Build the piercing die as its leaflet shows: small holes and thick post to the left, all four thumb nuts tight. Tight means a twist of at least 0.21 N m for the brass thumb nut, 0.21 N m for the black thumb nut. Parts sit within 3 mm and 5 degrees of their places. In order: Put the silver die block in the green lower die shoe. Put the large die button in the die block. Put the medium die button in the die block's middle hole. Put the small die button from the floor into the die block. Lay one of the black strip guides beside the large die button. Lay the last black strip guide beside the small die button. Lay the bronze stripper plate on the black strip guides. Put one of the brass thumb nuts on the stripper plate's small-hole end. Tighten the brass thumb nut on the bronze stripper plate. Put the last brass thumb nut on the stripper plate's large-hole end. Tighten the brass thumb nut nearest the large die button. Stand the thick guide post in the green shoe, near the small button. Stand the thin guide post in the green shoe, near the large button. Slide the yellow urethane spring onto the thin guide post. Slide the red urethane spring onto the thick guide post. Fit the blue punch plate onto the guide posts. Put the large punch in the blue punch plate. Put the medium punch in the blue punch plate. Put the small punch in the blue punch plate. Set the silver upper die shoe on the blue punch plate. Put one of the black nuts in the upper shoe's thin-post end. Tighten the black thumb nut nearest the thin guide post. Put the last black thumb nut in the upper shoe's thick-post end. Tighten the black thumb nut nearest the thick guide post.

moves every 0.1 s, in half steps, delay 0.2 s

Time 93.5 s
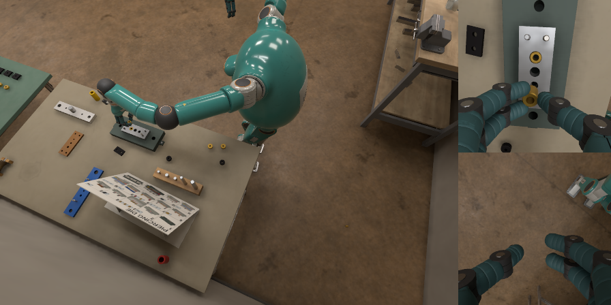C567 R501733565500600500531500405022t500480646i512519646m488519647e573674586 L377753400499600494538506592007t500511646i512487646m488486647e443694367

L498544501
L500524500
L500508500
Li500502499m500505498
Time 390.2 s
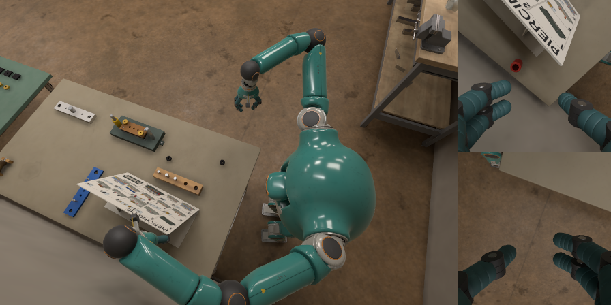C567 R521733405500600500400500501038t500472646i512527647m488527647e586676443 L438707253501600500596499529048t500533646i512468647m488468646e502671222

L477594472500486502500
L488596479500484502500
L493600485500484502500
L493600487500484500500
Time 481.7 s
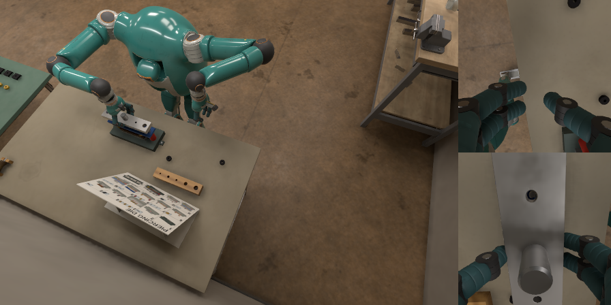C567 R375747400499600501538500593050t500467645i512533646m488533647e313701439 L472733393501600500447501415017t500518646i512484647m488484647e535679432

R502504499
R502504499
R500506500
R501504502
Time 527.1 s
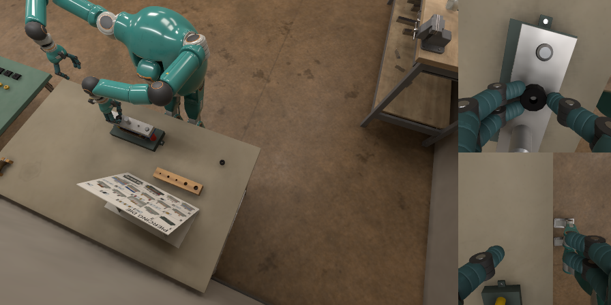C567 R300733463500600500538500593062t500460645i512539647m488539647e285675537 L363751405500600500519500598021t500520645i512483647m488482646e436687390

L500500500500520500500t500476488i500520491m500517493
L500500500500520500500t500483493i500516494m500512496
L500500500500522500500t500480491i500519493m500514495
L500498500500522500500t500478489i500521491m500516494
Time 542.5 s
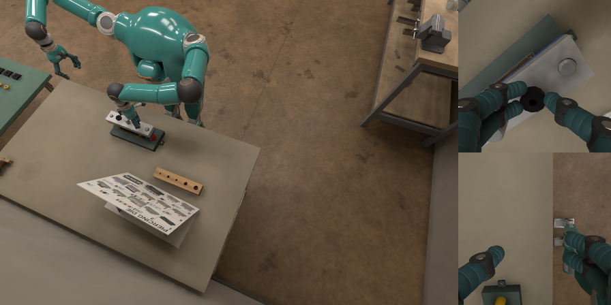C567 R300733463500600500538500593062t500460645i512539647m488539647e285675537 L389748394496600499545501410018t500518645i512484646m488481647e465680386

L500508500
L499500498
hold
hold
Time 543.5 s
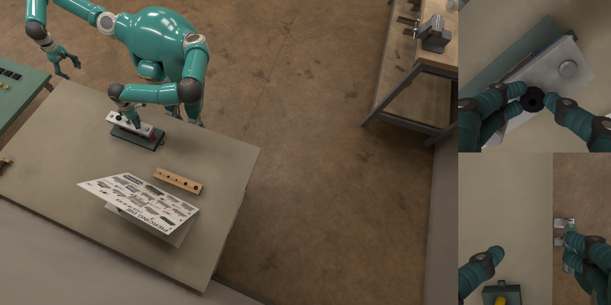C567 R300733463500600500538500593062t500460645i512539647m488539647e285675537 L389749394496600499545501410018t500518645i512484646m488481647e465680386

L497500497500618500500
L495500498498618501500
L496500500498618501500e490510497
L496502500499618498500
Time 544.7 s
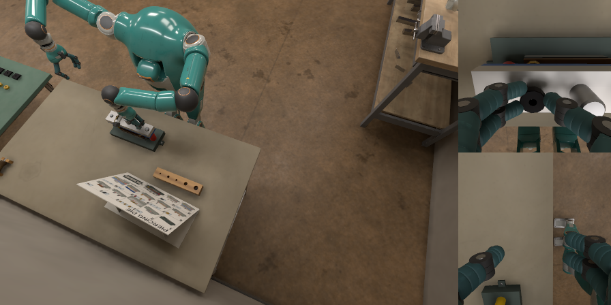C567 R300733463500600500538500593062t500460645i512539647m488539647e285675537 L388749394503600502415501553018t500518645i512484646m488481646e460690384

L502500504498618501500e499502498
L503502503498618501500
L505500502499618498500
L504500500499618498500
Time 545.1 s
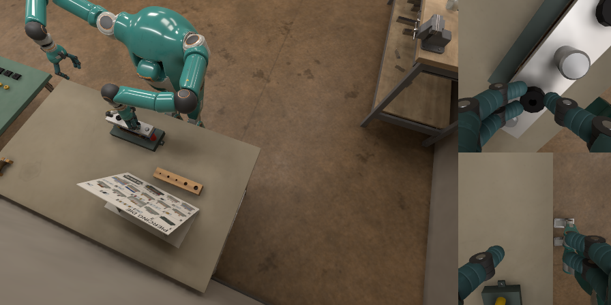C567 R300733463500600500538500593062t500460645i512539647m488539647e285675537 L388749395504600499488501599018t500518645i512484646m488481646e459692384

L504502500500616500500
L504502498500616500500
L504500498498610501500e511502500
L504500498498568501500
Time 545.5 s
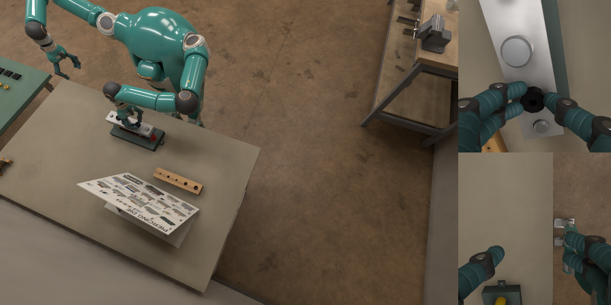C567 R300733463500600500538500593062t500460645i512539647m488539647e285675537 L388749395502600497569501572018t500518645i512484646m488481646e460694383

L501500497500524500500
hold
hold
L502504495t500494498i500502499m500508497
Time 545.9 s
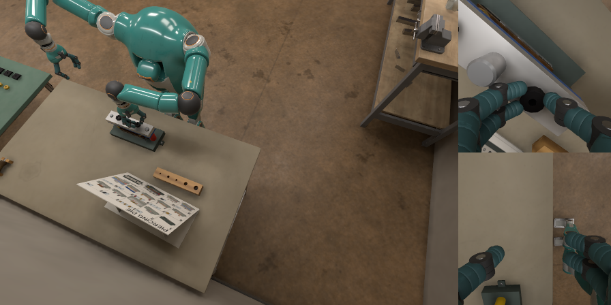C567 R300733463500600500538500593062t500460645i512539647m488539647e285675537 L389749395500600496596501527018t500518645i512484646m488481647e462694383

L506504493t500498499i500501500m500503499
L506504493504496498500t500501500i500499500m500499500
L504504494510488498500t500503500i500498500m500498500
L502494495508452499500t500504500i500497500m500497500
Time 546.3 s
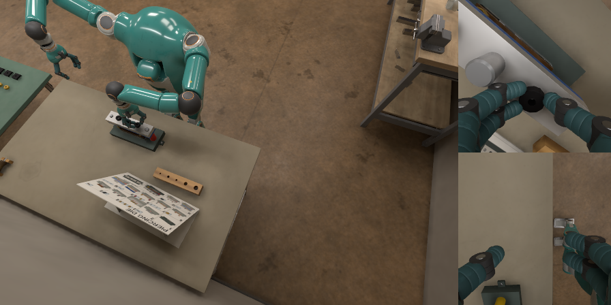C567 R300733464500600500538500593062t500460645i512539647m488539647e285675537 L389749395500600496596502527018t500517645i512483646m488480647e462694383

L501484497502412499500t500504500m500497500
L498486501500392500500i500499499m500499500
L499496503503390501500
L498500501503390501500i500498500e503486503
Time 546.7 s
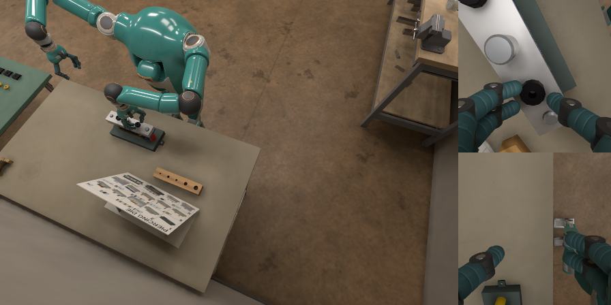C567 R300733463500600500538500593062t500460645i512539647m488539647e285675537 L389748394501600500581499558026t500521645i512479647m488477647e463694383

L499500498500392500500
L500500500500392500500t500501500
L499502503500392500500
L498500501500392500500
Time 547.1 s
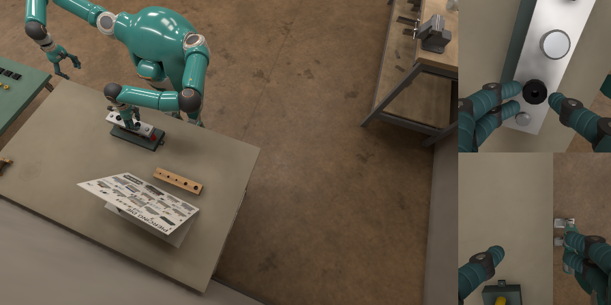C567 R300733463500600500538500593062t500460645i512539647m488539647e285675537 L389748394500600501501499600028t500523645i512478646m488477647e463691384

L497500499501390502500
L499500498501390502500e503484503
L500500500502390499500
L500500500502392499500
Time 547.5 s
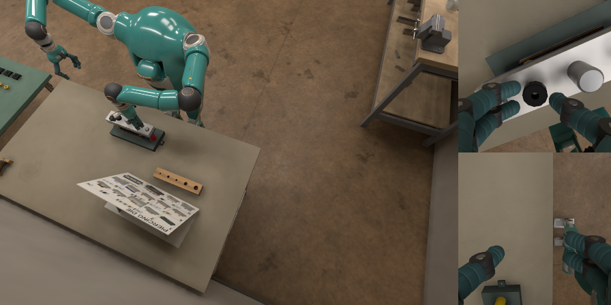C567 R300733463500600500538500593062t500460645i512539647m488539647e285675537 L389748394499600500427499569029t500524645i512478647m488477647e463690384

L499500498500392500500
L499500498500392500500
L500500500501390502500
L502500499501390502500e502480504
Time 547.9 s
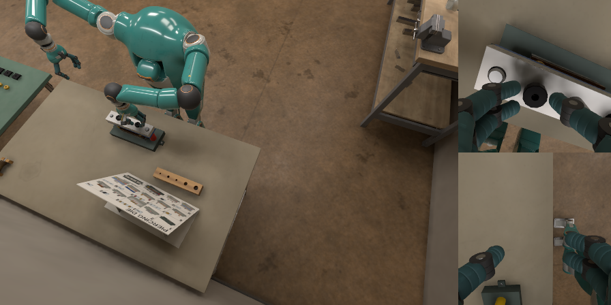C567 R300733463500600500538500593062t500460645i512539647m488539647e285675537 L389748394499600500400499494029t500524645i512478647m488477647e463687385

L502500499500390500500
L500500500502392499500
L500498500502390499500
L502500499500390500500
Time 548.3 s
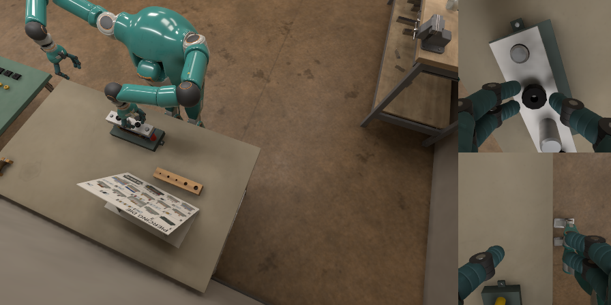C567 R300733463500600500538500593062t500460645i512539647m488539647e285675537 L389748394499600499430499429029t500524645i512478647m488477647e463683385

L502502499500392500500
L502510499500392500500
L500516500500398500500e497490503
L500512500501436502500e497490503
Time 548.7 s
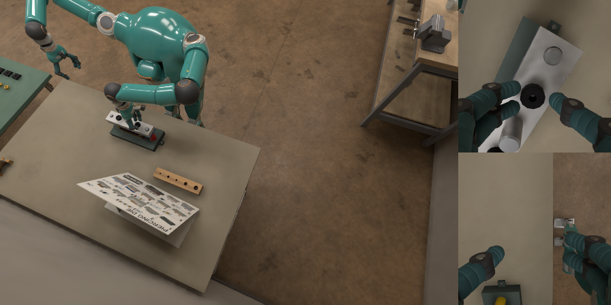C567 R300733463500600500538500593062t500460645i512539647m488539647e285675537 L389748394500600499515499401029t500524645i512478647m488477647e463681386

Le501496502
hold
hold
L498500501t500497500i500504500m500504500
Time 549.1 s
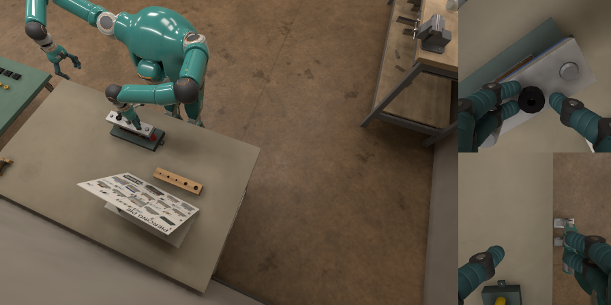C567 R300733463500600500538500593062t500460645i512539647m488539647e285675537 L389750394500600499551499414029t500524645i512478647m488477647e462679387

L496498502t500496500i500505500m500505500
L498498501500502500500t500496500i500505500m500505500
L500500500500510500500t500496500i500505500m500506500
L499500498500550500500t500496501i500505500m500501500
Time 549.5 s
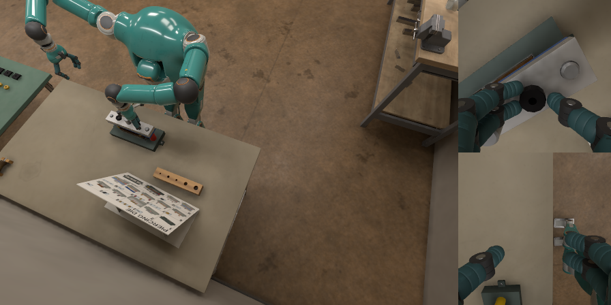C567 R300733463500600500538500593062t500460645i512539647m488539647e285675537 L389750394500600499551499414023t500521645i512481647m488480647e462679387

L499500498499594498500t500499500i500501499m500502499
L497500499497614499500t500490496i500508497m500509496
L498502501500618500500t500481491i500516493m500517493
L498500501500618500500t500474486i500522490m500523490
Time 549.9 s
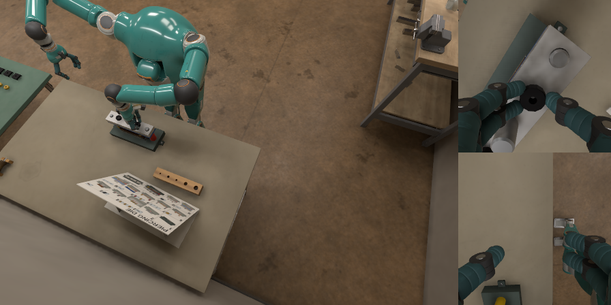C567 R300733463500600500538500593062t500460645i512539647m488539647e285675537 L389750394500600499505499400020t500519646i512482647m488481647e462681386

L498500501498618501500e501508497
L499500503498618501500t500474487i500521491m500522491
L499498503500616500500t500475487
L499498503499618498500
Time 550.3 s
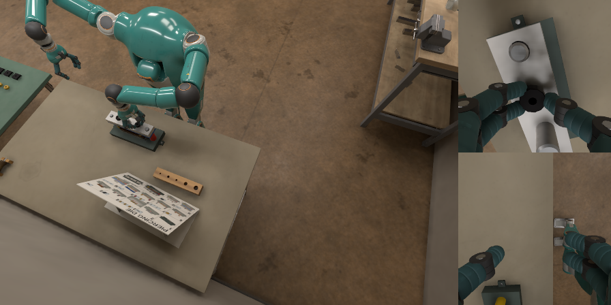C567 R300733463500600500538500593062t500460645i512539647m488539647e285675537 L388750394499600499426499433016t500517644i512484646m488483646e462684385

L499498503498618501500
L501498502498618501500
L501498502500618500500e502506499
L501498502500618500500
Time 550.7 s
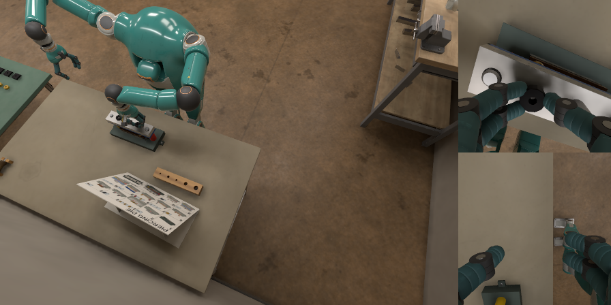C567 R300733463500600500538500593062t500460645i512539647m488539647e285675537 L388750394499600500401499515016t500517644i512484646m488484646e462688384

L501498502500618500500
L503500501498618501500
L503498501498618501500
L503498501500616500500
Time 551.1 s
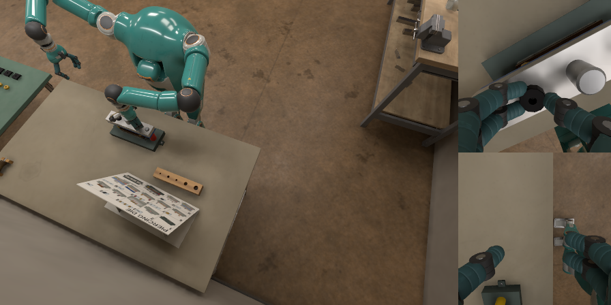C567 R300733463500600500538500593062t500460645i512539647m488539647e285675537 L388750395500600501450499587016t500517644i512484646m488484646e462690384

L503500501500618500500e499504498
L502498499500618500500
L502498499499616498500
L502500499499618498500
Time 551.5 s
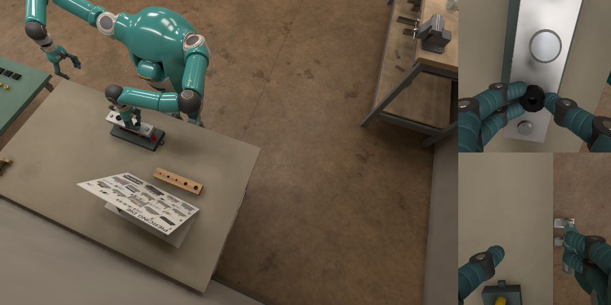C567 R300733463500600500538500593062t500460645i512539647m488539647e285675537 L389750395500600501536499593016t500517644i512484646m488484646e463692384

L502498499500610500500
L502498499500568500500
L500500500500524500500t500477489i500519492m500520492
Lt500481492i500516494m500516494
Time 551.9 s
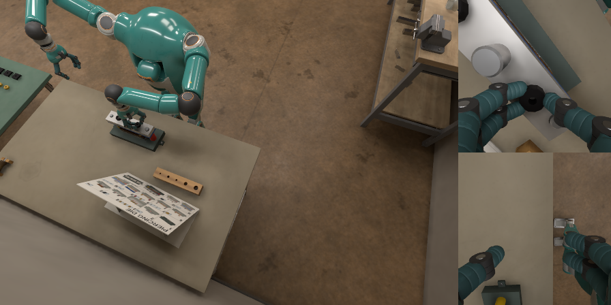C567 R300733463500600500538500593062t500460645i512539647m488539647e285675537 L389750395501600500590499543016t500517644i512484646m488483646e462695383

L500498500t500482492i500515494m500515494
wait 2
L502498499t500491497i500508498m500508498
L504498498500498500500t500499500i500501500m500501500
Lt500501500i500499500m500499500
L503498501500490500500t500503500i500498500m500498500
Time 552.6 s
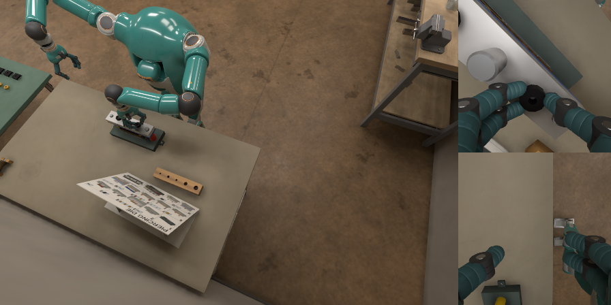C567 R300733463500600500538500593062t500460645i512539647m488539647e285675537 L389750395501600500594499534017t500517645i512484647m488483647e462695383

L503490501500450500500t500504499i500497499m500497499e502484504
L500482500500406500500e502476504
L500486500500386500500t500501500i500499499e502480504
L500498500502382499500t500501500i500498500e503490501
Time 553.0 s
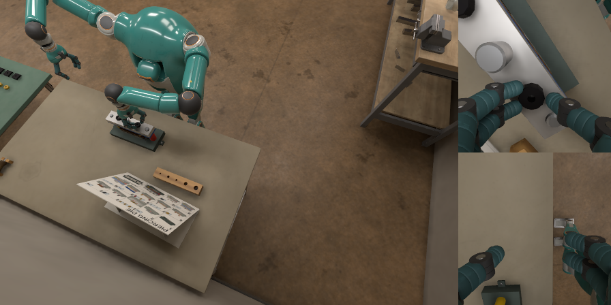C567 R300733463500600500538500593062t500460645i512539647m488539647e285675537 L389748395501600500582499557024t500521645i512480647m488480647e462694383

L500498500501382502500m500499500
L498500501501382502500t500501501
L498498501500384500500t500501501
L497500499502384499500
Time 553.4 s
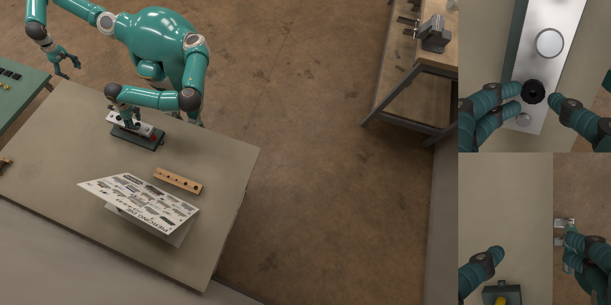C567 R300733463500600500538500593062t500460645i512539647m488539647e285675537 L389747395500600501507499600026t500522645i512479646m488478646e463690384

L499500498500384500500t500501500e502484504
L500500500500382500500
L500498500501382502500
L500502500501382502500
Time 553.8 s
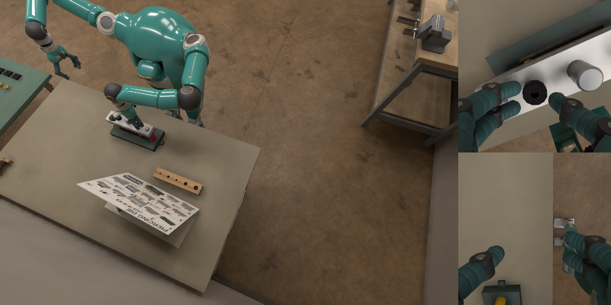C567 R300733463500600500538500593062t500460645i512539647m488539647e285675537 L389747395500600500427500569028t500523645i512478646m488478646e463688384

L499500498500384500500e499480503
L499500498502384499500
L500500500503382501500
L502498499500382500500
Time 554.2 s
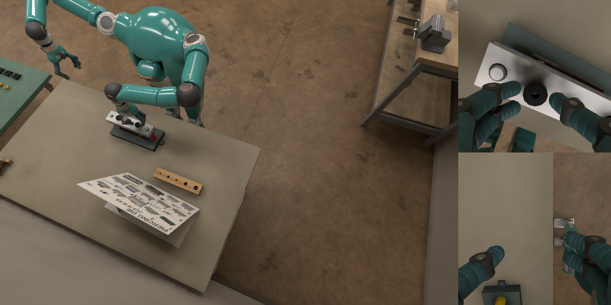C567 R300733463500600500538500593062t500460645i512539647m488539647e285675537 L389747394499600499401499487028t500524645i512478646m488478646e463685385

L502500499500382500500
L500500500500382500500e498480505
L502500499500382500500
L502500499501382502500
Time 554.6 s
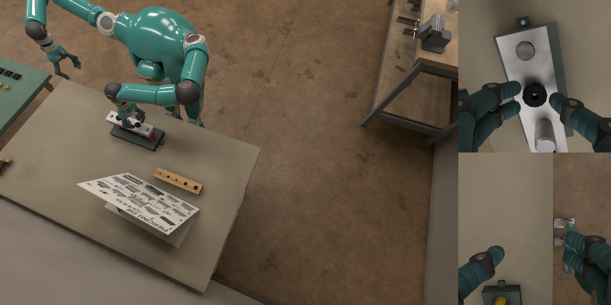C567 R300733463500600500538500593062t500460645i512539647m488539647e285675537 L389748394499600499448499415028t500524645i512478646m488478646e463682386

L500510500501384502500
L500518500502392499500e493490503
L500514500502432499500
L500504500500476500500
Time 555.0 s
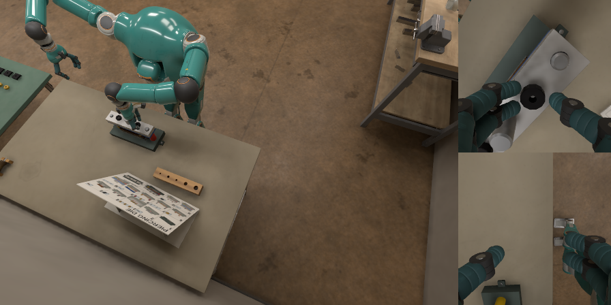C567 R300733463500600500538500593062t500460645i512539647m488539647e285675537 L389749394500600499533499405028t500524645i512478646m488478646e463679387

hold
hold
Lt500496500i500503500m500503500
L499500498500502500500t500495500i500504500m500504500
Li500504500
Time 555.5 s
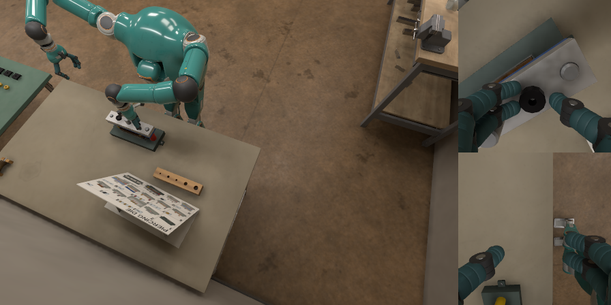C567 R300733463500600500538500593062t500460645i512539647m488539647e285675537 L389750394501600499551499414028t500524645i512478646m488478646e462678387

L500500500500510500500t500495500i500504500m500501500
L500500500500546500500t500495500i500505500m500499500
L497500499500586500500t500496499i500503499m500503499
L497500499500604500500t500486494i500510496m500513496
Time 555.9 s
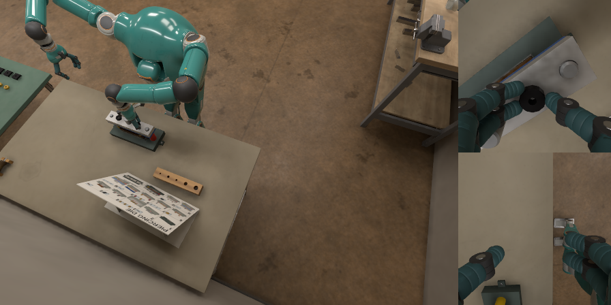C567 R300733463500600500538500593062t500460645i512539647m488539647e285675537 L389750394500600499544499410020t500519646i512482647m488480646e462678387

L498500501500608500500t500477488i500517492m500521492
L498500501498610501500t500476487i500518492m500521492e501510497
L499500503498608501500t500480491i500514495m500517494
L499498503499608498500t500478489i500516494m500519493
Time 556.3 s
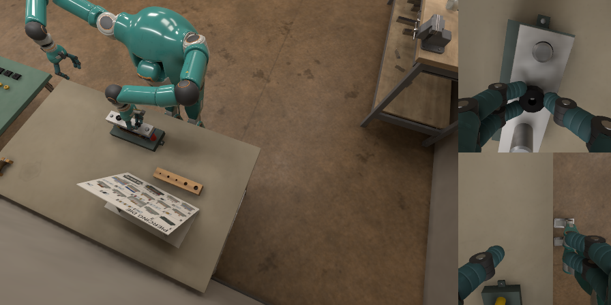C567 R300733463500600500538500593062t500460645i512539647m488539647e285675537 L389750394500600499468499405016t500516645i512484645m488482646e462682386

L499498503499610498500t500479490i500515494
L499500503498608501500t500478490i500516494
L501500502498608501500t500481491i500514495m500517494e502508499
L501500502500608500500t500478490i500516494m500519493
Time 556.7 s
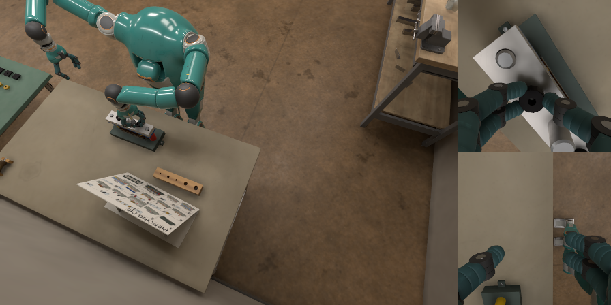C567 R300733463500600500538500593062t500460645i512539647m488539647e285675537 L388750394500600500414499450016t500516645i512484646m488482646e462684385

L501500502500608500500t500480491i500514495m500517494
L501500502500610500500t500477489i500516494m500519493
L503500503500610500500t500475487i500518493m500521492
L503500503498608501500t500474486i500519492m500522491e502506499
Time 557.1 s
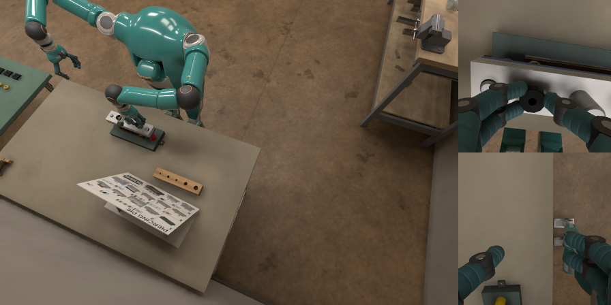C567 R300733463500600500538500593062t500460645i512539647m488539647e285675537 L388750395499600500408499539016t500517645i512485646m488482646e463687385

L503500501498608501500
L504500500499608498500
L504500500499608498500
L504500500500608500500
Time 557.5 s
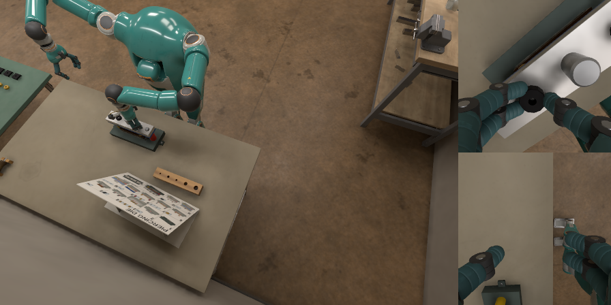C567 R300733463500600500538500593062t500460645i512539647m488539647e285675537 L388750395499600501466499594015t500516645i512485646m488483646e463689384

L506500500500608500500
L506500498500608500500e502502499
L504500498499608498500
L503498497499608498500
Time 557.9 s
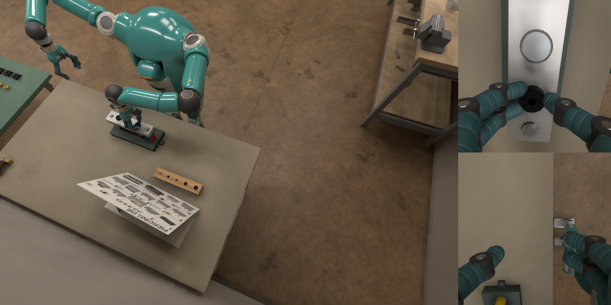C567 R300733463500600500538500593062t500460645i512539647m488539647e285675537 L389750395500600501545499589015t500516645i512485646m488482646e462692384

L503498497500602500500
L503500497500562500500
L501500497500522500500
hold
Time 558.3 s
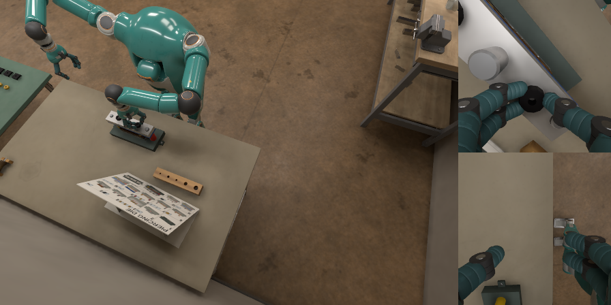C567 R300733463500600500538500593062t500460645i512539647m488539647e285675537 L389750395501600500594499534015t500516645i512485646m488482646e462694383

hold
L503498497500498500500t500480491i500514495m500517494
Lt500493497i500505498m500506498
L503498497500496500500t500501500i500499500m500499500
L504496498498488501500t500502500i500498500m500498500
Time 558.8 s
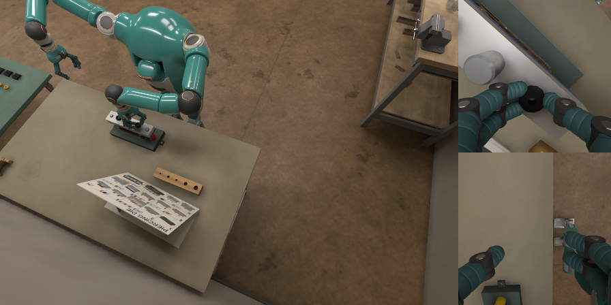C567 R300733463500600500538500593062t500460645i512539647m488539647e285675537 L389750395501600500596499530016t500516645i512484646m488482646e462694383

L504488498500452500500t500503500i500498500m500498500
L501480497500412500500t500503500i500498500m500498500
L501484497500394500500t500503500i500499499e500476504
L500494500500390500500i500499499m500499499e502480504
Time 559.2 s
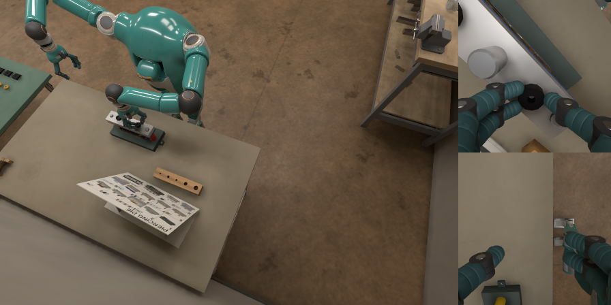C567 R300733463500600500538500593062t500460645i512539647m488539647e285675537 L389749395500600500590499544021t500518645i512480647m488479647e463693384

L498500501500392500500t500502500i500498500
L498502501502392499500t500502500m500499500
L498500501501392502500m500499501
L500498500501392502500e503484503
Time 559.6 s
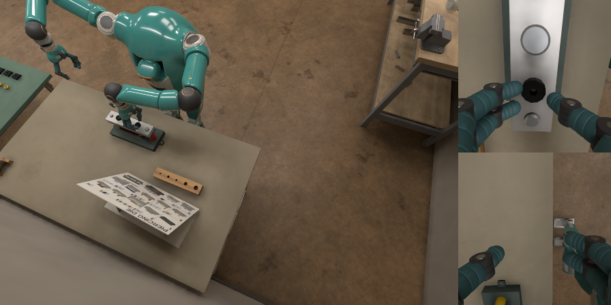C567 R300733463500600500538500593062t500460645i512539647m488539647e285675537 L389747394501600500530500596025t500521645i512479646m488478646e463690384

L500500500500392500500i500499500
L497500499500390500500
L497500499501390502500
L499498498501392502500
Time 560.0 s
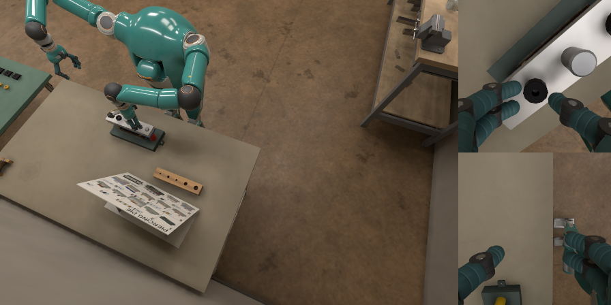C567 R300733463500600500538500593062t500460645i512539647m488539647e285675537 L389747394500600500450500587028t500523645i512478646m488477647e463687385

L502500499502392499500e500482504
L500500500502392499500
L499500498500392500500
L499500498500392500500
